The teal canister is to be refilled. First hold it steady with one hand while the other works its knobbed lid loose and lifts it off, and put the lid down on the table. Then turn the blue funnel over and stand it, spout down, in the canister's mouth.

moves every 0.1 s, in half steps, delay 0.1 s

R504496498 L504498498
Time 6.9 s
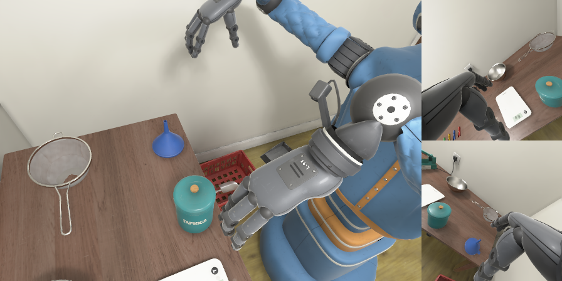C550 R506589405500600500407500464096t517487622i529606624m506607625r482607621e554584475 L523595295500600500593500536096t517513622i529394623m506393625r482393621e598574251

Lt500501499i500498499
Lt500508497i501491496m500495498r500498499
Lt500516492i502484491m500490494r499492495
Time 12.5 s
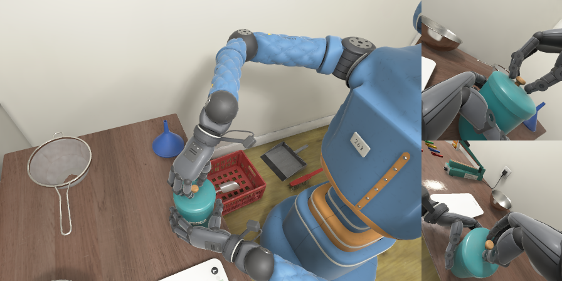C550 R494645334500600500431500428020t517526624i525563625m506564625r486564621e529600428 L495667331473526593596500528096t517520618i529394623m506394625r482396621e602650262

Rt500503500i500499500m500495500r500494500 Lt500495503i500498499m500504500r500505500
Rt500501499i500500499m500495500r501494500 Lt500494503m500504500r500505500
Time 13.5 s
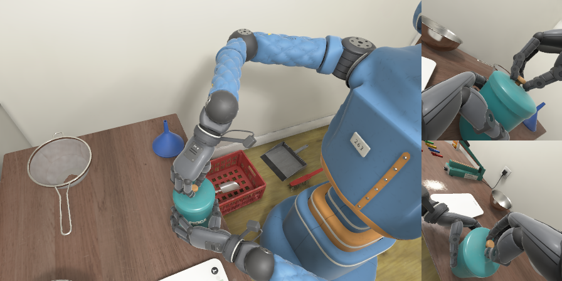C550 R494645334500600500431500428011t515531623i525560625m506557625r487553621e529600428 L495667331473526593596500528096t517513622i529398624m506399624r483401621e602650262

R502496499500498500500t506533486i498479491m500488494 Lt502448503i498527503m500522499
R503494501500494500500t507534485
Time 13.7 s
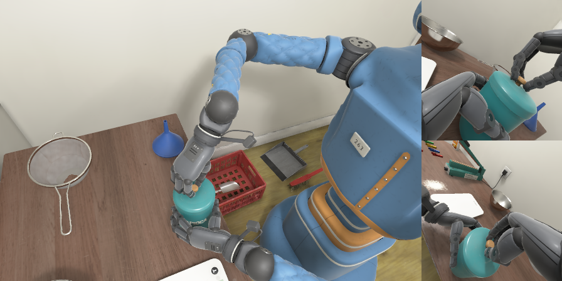C550 R494645334500600500431500428011t515531623i525560625m506557625r487552621e529600428 L495667331473526593596500528096t517514621i529399625m506399624r483402621e602650262

R503494501500490500500i498478490
R502492499500488500500t507535484
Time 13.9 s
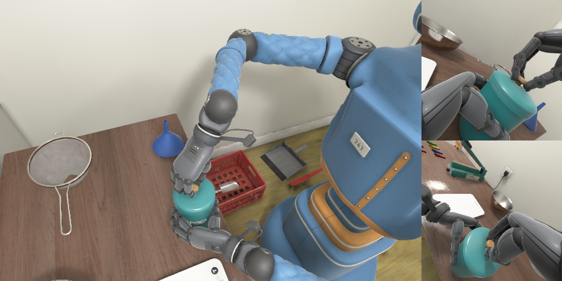C550 R494644334500600500433500426011t515531623i525560625m506557625r487552621e529600429 L495667331473526593596500528096t517514622i529399624m506399624r483402621e602650262

R502490499t508536484i498477490m500487494
R502488499498506501500t508537483
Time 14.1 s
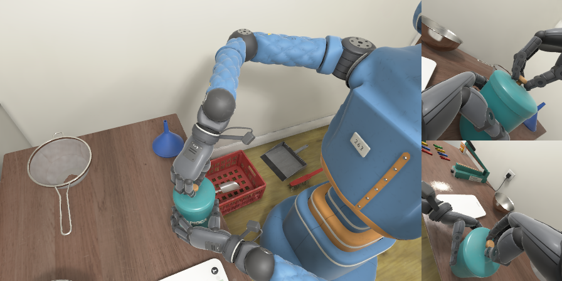C550 R494644334500600501436501423011t515531623i525560625m506557625r487552621e529600429 L495667331473526593596500528096t517514622i529399624m506399624r483402621e602650262

R502484499498516501500t509540480i498475488m500486493
R502484499501518502500t509541479i498474488 L505498502
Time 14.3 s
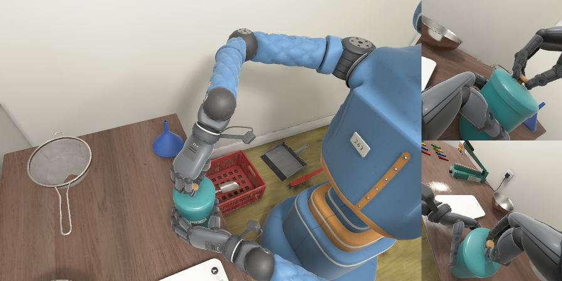C550 R494643334500600500433500425010t515531623i525560625m506557625r487552621e529600429 L495667331473526593596500528096t517514622i529399624m506399624r483402621e602650262

R502482499
R502478499500500500500
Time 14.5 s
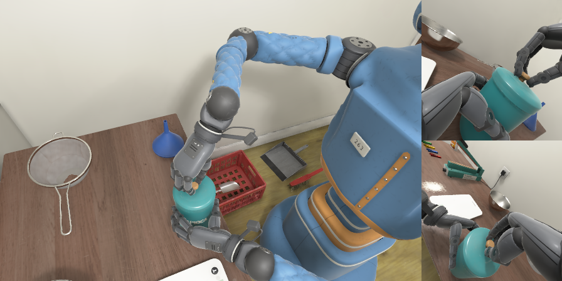C550 R494641334500600501429500429010t515532623i525560625m506557625r487552621e529599428 L495667331473526593596500528096t517514622i529399624m506399624r483402621e602650262

R502472499
R503464501500498500500 L503498501500500500500
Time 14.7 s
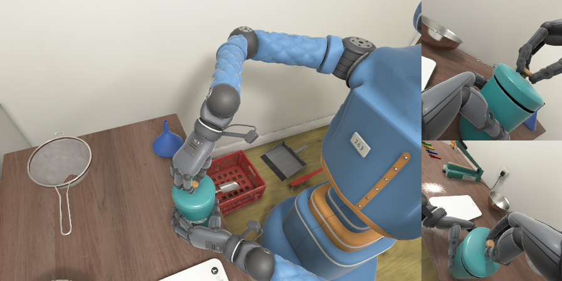C550 R494639334500600500430500429010t515532623i525560625m506557625r487552621e529598428 L495667331473526593596500528096t517514622i529399624m506399624r483402621e602650262

R503462501
R501468502500498500500e501484497
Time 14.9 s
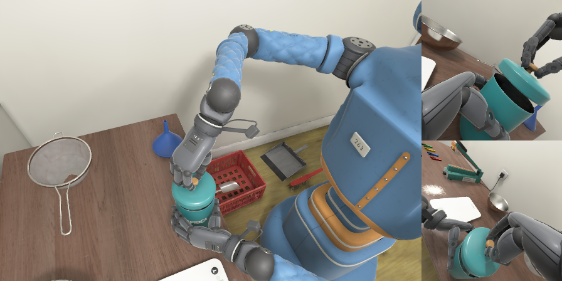C550 R494635334500600500430500428010t515532623i525560625m506557625r487552621e529596428 L495667331473526593596500528096t517514622i529399624m506399624r483402621e602650262

R502480499e501488497
R502490499 Lt502449503i498526503r500509501
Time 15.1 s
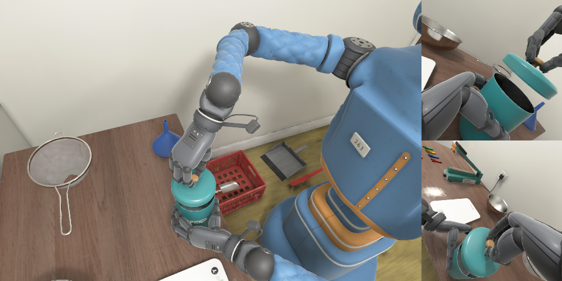C550 R494632334500600500431500428010t515532623i525560625m506557625r487552621e529594428 L495667331473526593596500528096t517514622i529399624m506399624r483402621e602650262

hold
Rt510539480i498473487
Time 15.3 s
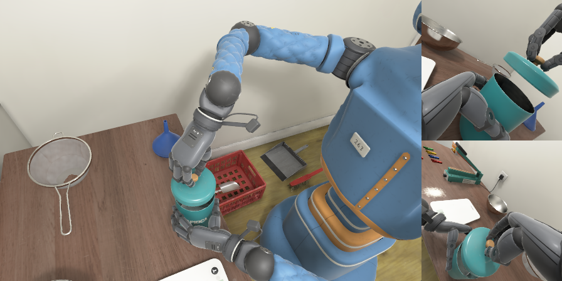C550 R494632334500600500431500428010t515532623i525560625m506557625r487552621e529594427 L495667331473526593596500528096t517514622i529399624m506399624r483402621e602650262

hold
R498498505 Lt501475505i499513502m500511500r500504501
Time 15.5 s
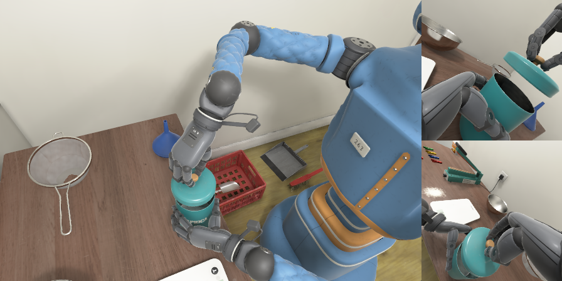C550 R494632334500600500431500428010t516532623i525560625m506557625r487552621e529594427 L495667331473526593596500528096t517514622i529399624m506399624r483402621e602650262

R489498515500502500500 L503498497t499500500i500501500m500501500r500500501
R473496533500504500500 Lt500501500i500499500m500499500r500499500
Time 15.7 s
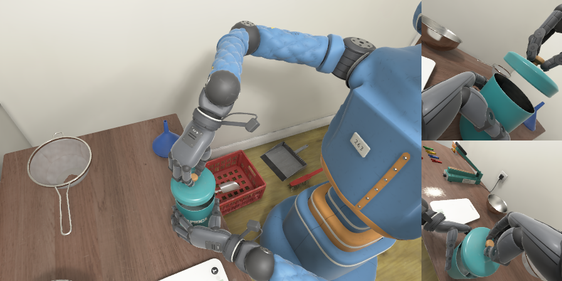C550 R494632335500600501431500428010t517532623i525560625m506556624r487552621e529594428 L495667331473526593596500527096t517514621i529398624m506399624r483402621e602650262

R455496553500506500500 L503496497t500501499i500499500m500498500r500498500
R443498567500506500500 L507494491t500501499i500498500m500498500r500498500
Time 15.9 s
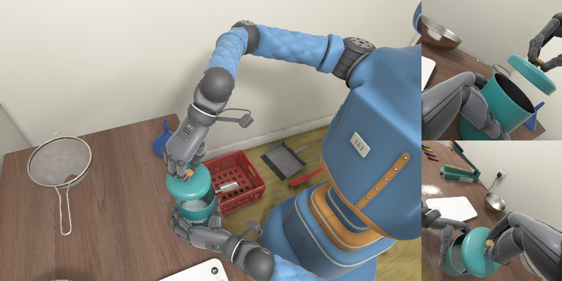C550 R490632339500600501429500429010t517532623i525560625m506556624r487552621e530594430 L495667331473526593596500528096t517517621i529397624m506398624r483401621e602650262

R439500573500506500500 L509486481t500502499i500498500m500497500r500497500
R441512568498506501500e506510530 L513478464t499508496i501490495m500489496r499488497
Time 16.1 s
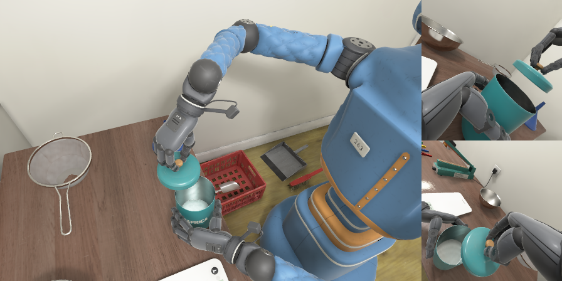C550 R483632347500600501428501431010t517532623i525560625m506556624r487552621e530595434 L496667330473526593596500528096t517516620i529395624m506397624r483399621e603650262

R448530558499506503500 L519468447t499513494i502484492m500484493r499486495
R459554547501506502500 L522458443t500516489i502482488m500481489r498479488
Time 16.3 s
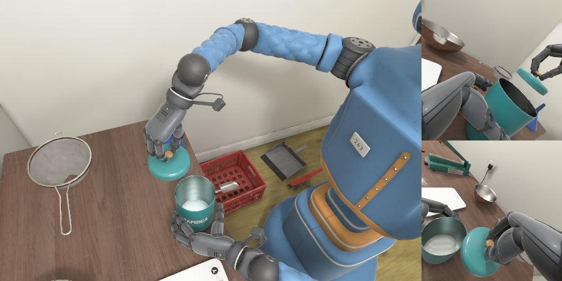C550 R476634354500600500426500433010t517532623i525560625m506556624r487552621e531596438 L497664325473526593596500528096t517521618i529392623m506391622r482393620e605650259

R470576536 L519446451t500514489i502480485m500485489r498481486
R476588530500504500500 L514430470m500488490e504462462
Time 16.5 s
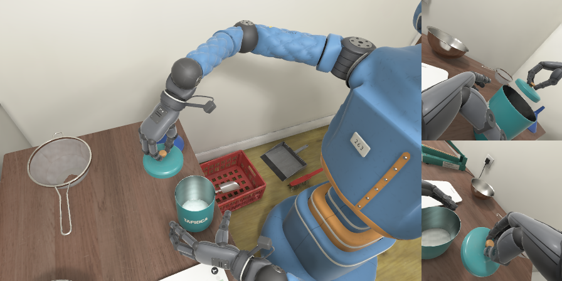C550 R472642359500600500425500434010t517532623i525560625m506556624r487552621e531599441 L499660318473526593596500528096t517531613i531380616m506379616r481381613e608648254

R479592528500504500500 L510416492r499492493e492450466
R485590521 L508404508i500498497e484450478
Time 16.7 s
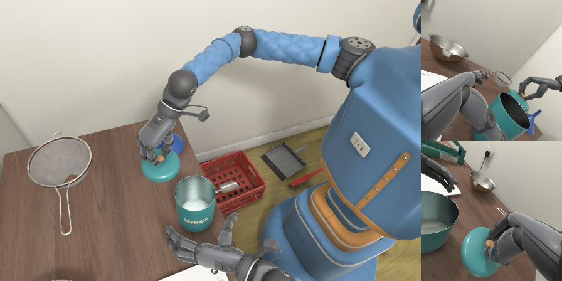C550 R469652362500600500424500435010t517532623i525560625m506556624r487552621e532604442 L500652316473526593596500528096t517536607i532371608m506372610r480372606e609644250

R491586515501502502500 L506398515m500498499e482458488
R497574508 L504396516r500499500e480462493
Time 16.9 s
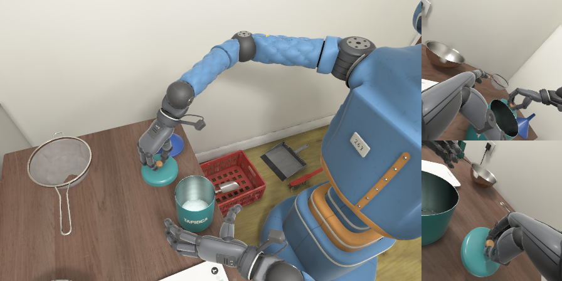C550 R467662364500600500424500435010t517532623i525560625m506556624r487552621e532608443 L500641317473526593596500528096t517537607i532370607m506370608r480370604e607638247

R501556502 L505398517e478462498
R502534499 L505400517e477462501
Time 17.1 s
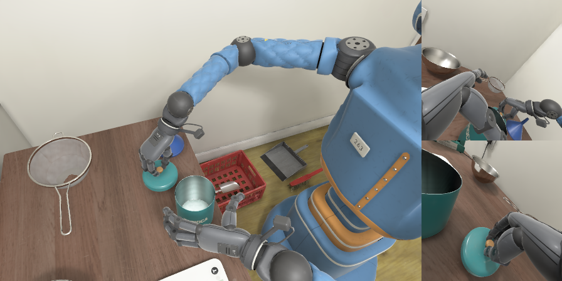C550 R466670365500600501423500436010t517532623i525560625m506556624r487552621e532612442 L500630318473526593596500528096t517537607i532371606m506369608r479369604e605634245

R504516498 L504406516e477460503
R503508501 L503424512
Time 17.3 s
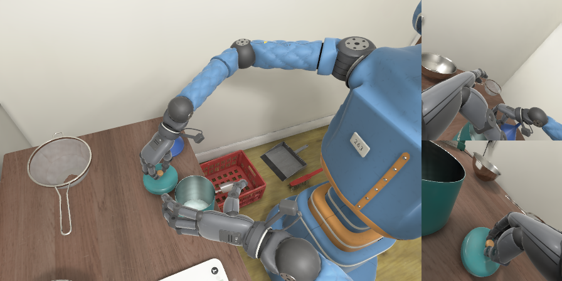C550 R466674365500600501423500436010t517532623i525560625m506556624r487552621e532614442 L501620320473526593596500528096t517537607i532370606m506369608r479369604e603630245

L504446509
L504472505
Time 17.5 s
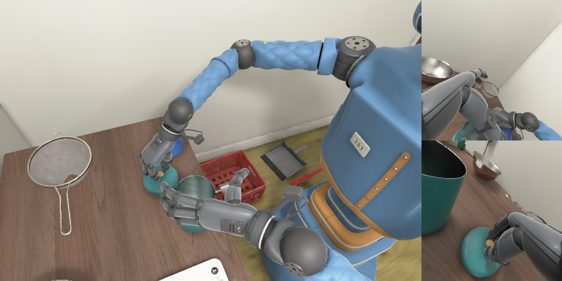C550 R466675365500600501423500436010t517532623i525560625m506556624r487552621e533615441 L501612321473526593596500528096t517537607i532370606m506369608r479369604e601626246

Ri498472486
hold
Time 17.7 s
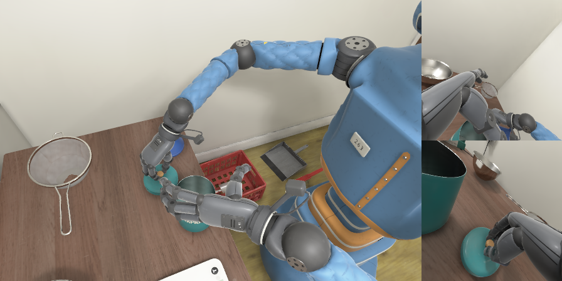C550 R466675365500600500423500436010t517532623i525560625m506556624r487552621e533615441 L501610322473526593596500528096t517537607i532370606m506369608r479369604e600624246

hold
hold
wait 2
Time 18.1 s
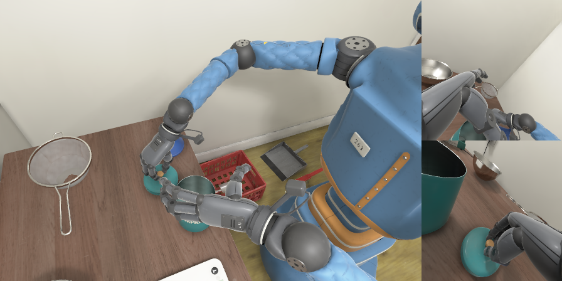C550 R466675365500600500423500436010t517532623i525560625m506556624r487552621e533615441 L501610322473526593596500528096t517537607i532370606m506369608r479369604e600624246

L502498499
hold
hold
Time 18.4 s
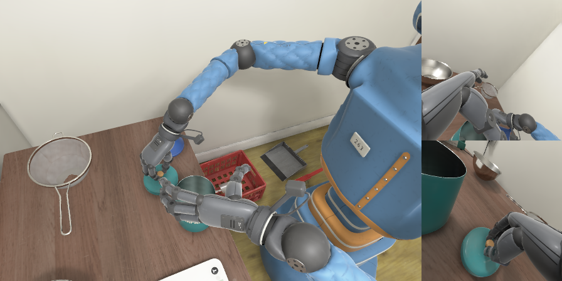C550 R466675365500600500423500436010t517532623i525560625m506556624r487552621e533615441 L500611321473526593596500528096t517537607i532370606m506369608r479369604e600624246

hold
Rt503521493i499485494m500493497
R504494498t499500500i500499500m500499500
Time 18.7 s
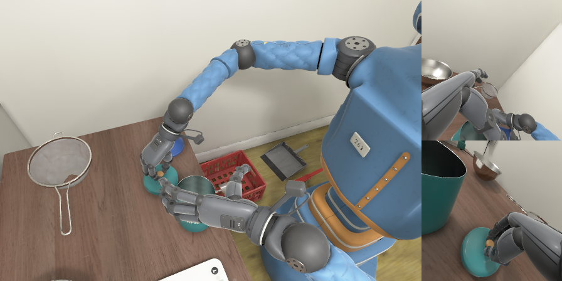C550 R466675365500600500423500436010t517532623i525560625m506556624r487552621e533615441 L500611321473526593596500528096t517537607i532370606m506369608r479369604e600624246

Rt500499500i500501500m500501500r500501500
Rt500499500i500502500m500502500r500502500
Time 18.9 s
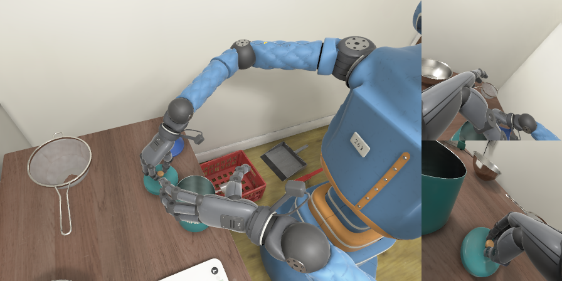C550 R466674365500600500423500436013t517529624i525561625m506557625r487552621e533615441 L500611321473526593596500528096t517537607i532370606m506369608r479369604e600624246

R503496501t501499499i500502499m500502499r500503500
R503492501t501499499i500502499m500503499r500504500
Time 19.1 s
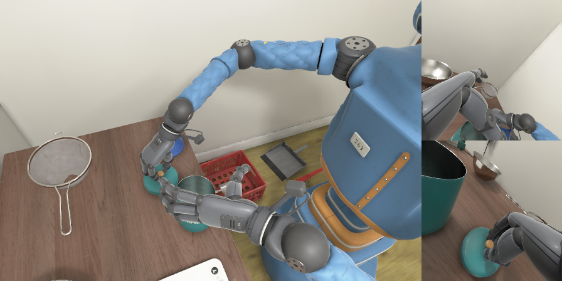C550 R466674365500600501423500436015t517529624i525563625m506558625r487553621e533615441 L500611321473526593596500528096t517537607i532370606m506369608r479369604e600624246

R503482501t500493500i501507500m500511500r499508499
R503468501t500489500i501513500m500516500r498520500
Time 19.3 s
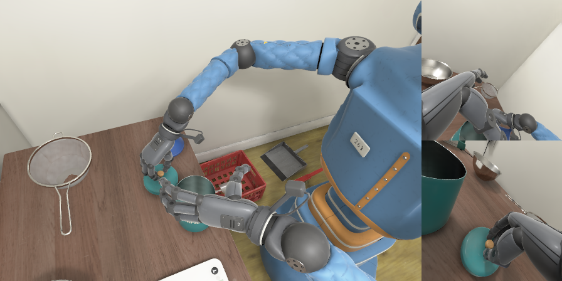C550 R466674365500600501423500436018t517528623i525564625m506560624r487556621e533614442 L500611321473526593596500528096t517537607i532370606m506369608r479369604e600624246

R503450507t500487500i501514500m500517500r498517500
R504436516500502500500t500492500i501509500e501470513
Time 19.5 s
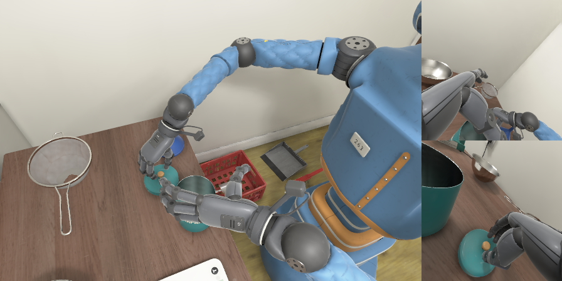C550 R466670365500600501423500436034t517521623i526572625m506571625r486567621e533613442 L500610321473526593596500528096t517537607i532370606m506369608r479369604e600624246

R503430533500506500500m500505500r499508500
R504430552500510500500
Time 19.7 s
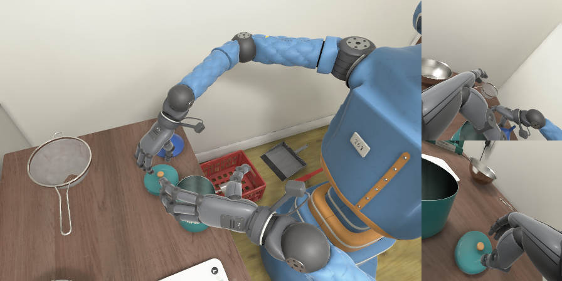C550 R466663368499600500422500437046t517516623i526578625m506578624r485574621e533610444 L500611321473526593596500528096t517537607i532370606m506369608r479369604e600624246

R506432567500512500500
R507434573500512500500
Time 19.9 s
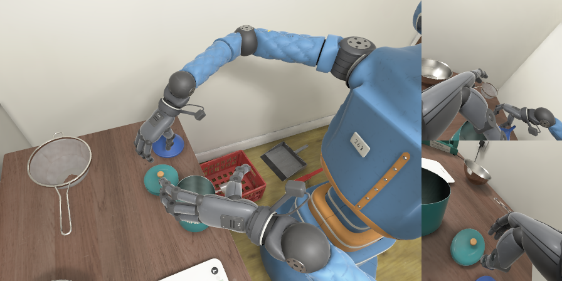C550 R467655374499600500420500440047t517515623i526579625m506578624r485578621e534607449 L500610321473526593596500528096t517537607i532370606m506369608r479369604e600624246

R506446578499510498500
R507460579499508498500
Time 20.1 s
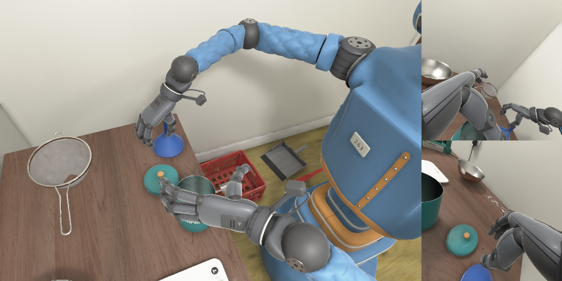C550 R467649382499600500417499444047t517515623i526579625m506578624r485578621e537604455 L500610321473526593596500528096t517537607i532370606m506369608r479369604e600624246

R507480579
R505496574500502500500e524496538
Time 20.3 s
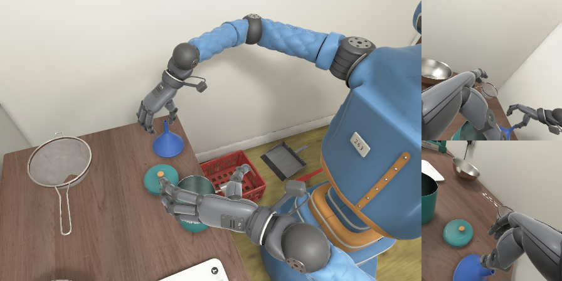C550 R468645391500600500416500446047t517515623i526579625m506578624r485578621e540603461 L500611321473526593596500528096t517537607i532370606m506369608r479369604e600624246

R504504557
R504502535
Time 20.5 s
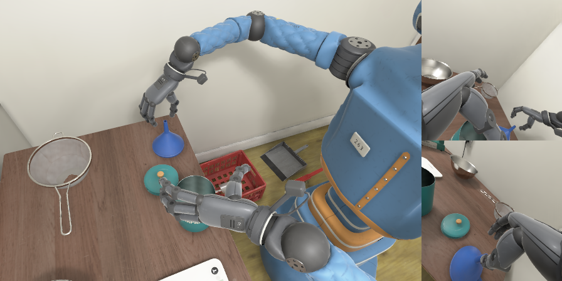C550 R468646399500600500415500447047t517515623i526579625m506578624r485578621e544602466 L500611322473526593596500528096t517537607i532370606m506369608r479369604e600624246

R504500516
hold
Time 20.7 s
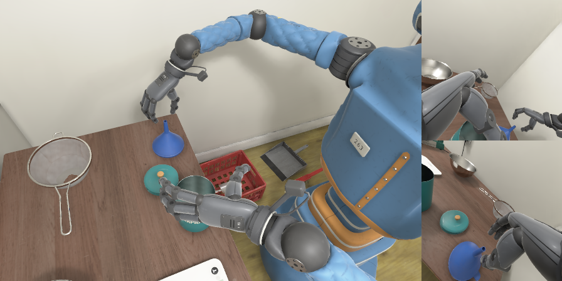C550 R468646402500600500415500447047t517515623i526579625m506578624r485578621e545603468 L500611322473526593596500528096t517537607i532370606m506369608r479369604e600624246

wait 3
R503496497
hold
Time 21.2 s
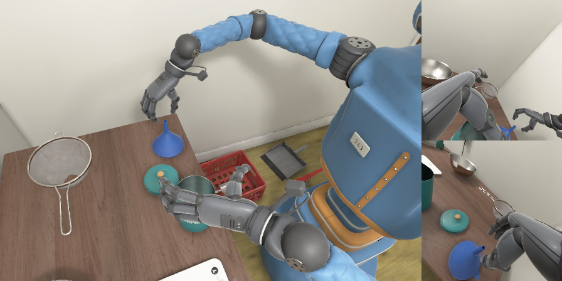C550 R468646403500600500415500447047t517515623i526579625m506578624r485578621e546603469 L500610322473526593596500528096t517537607i532370606m506369608r479369604e600624246

R503496497
hold
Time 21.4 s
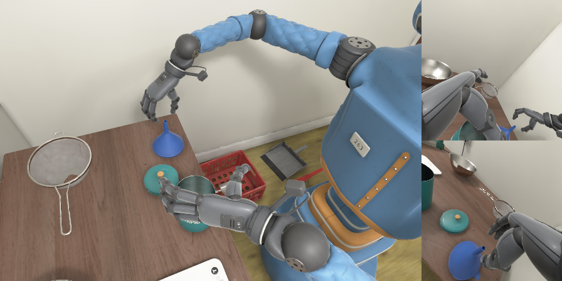C550 R468646402500600500415500447047t517515623i526579625m506578624r485578621e546603469 L500610322473526593596500528096t517537607i532370606m506369608r479369604e600624246

hold
hold
R504502498t500506500i499495500m500495500r500495500
